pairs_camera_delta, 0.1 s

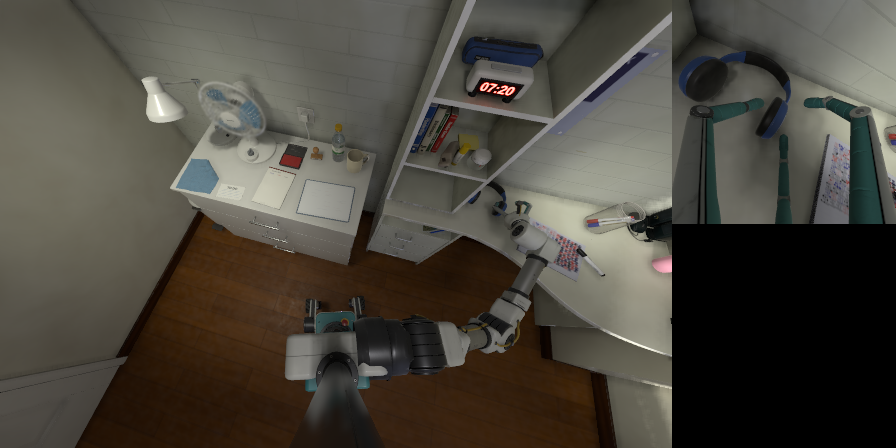R 793 -75 1040, 38 -41 83, 88 44 -19, 69, tips 0 -41 199, 36 21 200, -36 20 199. Base. Camera 1015, -1 -38 -93

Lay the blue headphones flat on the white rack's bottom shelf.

position x=+5 y=+1 z=+27 rotation rx=+0.1 ry=+0.1 rz=+0.0 grip=+1 thumb thumb_x=+0 thumb_y=+0 thumb_z=+0 index index_x=+0 index_y=+0 index_z=+0 middle middle_x=+0 middle_y=+0 middle_z=+0 | base forward=+0 left=+0 turn_left=+0.0
